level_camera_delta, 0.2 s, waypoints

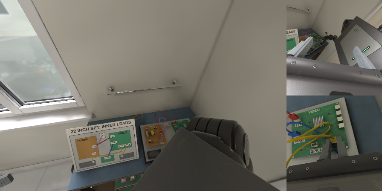R 423 723 436, -13 72 68, 98 0 18, 16. L -275 251 3, 86 7 51, 49 -38 -78, 110. Base. Head -46 38. Camera 785, 0 61 79, 100 0 0

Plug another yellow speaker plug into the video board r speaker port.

R500499500500500500514 L500500500 B500500500
